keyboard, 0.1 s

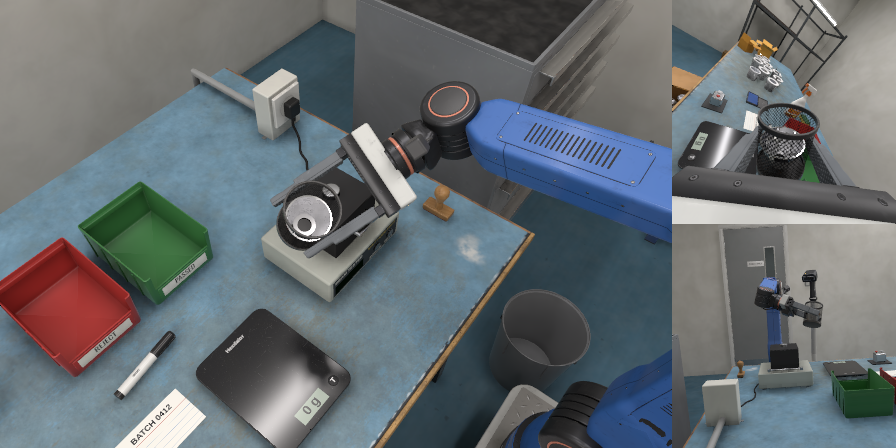R -58 622 490, -84 35 -42, -55 -45 70, 78. Camera 893, 0 78 62, 100 0 0

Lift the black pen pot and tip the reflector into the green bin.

> a19 r5 w11 i3 j1 x10
